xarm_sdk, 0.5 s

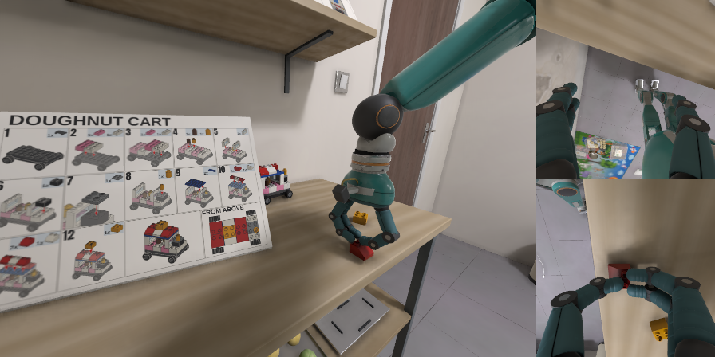R 261 -416 21, 0 0 -100, 98 -20 0, 3, tips 0 -11 129, 12 9 131, -12 9 130. L 366 292 221, 1 1 -100, 0 -100 -1, 126, tips 0 75 145, 12 -74 147, -12 -74 147. Base. Head -46 15. Camera 170 -67 238, 67 -69 -27, -72 -70 0
right.set_servo_cartesian([260.6, -415.9, 20.7, -179.7, -0.1, 78.7])
right.set_gripper_position(22)
right.move_thumb(0.0, -11.2, 129.3)
right.move_index(11.5, 9.3, 130.6)
right.move_middle(-11.5, 8.9, 130.2)
left.set_servo_cartesian([365.8, 292.2, 221.5, -179.7, -0.5, 0.2])
left.set_gripper_position(850)
left.move_thumb(0.0, 75.1, 145.4)
left.move_index(11.5, -74.0, 146.5)
left.move_middle(-11.5, -74.1, 146.5)
base.move(0.0, 0.0, 0.0)
head.move(-45.9, 15.4)

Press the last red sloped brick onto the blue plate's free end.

right.set_servo_cartesian([260.5, -415.9, 20.5, -179.7, -0.1, 78.7])
right.set_gripper_position(0)
right.move_thumb(0.0, -8.1, 127.2)
right.move_index(11.5, 6.5, 129.4)
right.move_middle(-11.5, 6.6, 129.0)
left.set_servo_cartesian([365.7, 292.3, 221.8, -179.7, -0.5, 0.2])
head.move(-45.8, 15.4)
